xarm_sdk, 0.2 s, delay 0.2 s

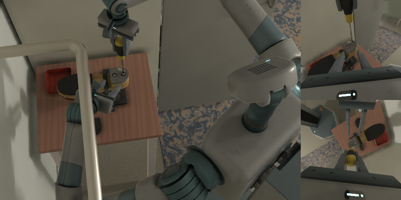R 594 13 349, -1 0 -100, 95 32 -1, 31. L 571 95 218, 33 -73 -60, -91 -42 0, 50. Base. Camera -95 530 1586, 34 -33 -88, -68 -73 1
right.set_servo_cartesian([594.5, 12.7, 349.2, -179.3, -0.2, 108.9])
right.set_gripper_position(206)
left.set_servo_cartesian([570.5, 94.9, 218.1, 179.9, -53.0, -65.3])
left.set_gripper_position(332)
base.move(0.0, 0.0, 0.0)

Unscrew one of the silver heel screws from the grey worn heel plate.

right.set_servo_cartesian([594.0, 12.2, 349.2, -179.3, -0.1, 47.1])
right.set_gripper_position(0)
left.set_servo_cartesian([570.3, 94.8, 217.9, 179.9, -53.0, -65.2])
base.move(0.0, -0.1, 0.0)
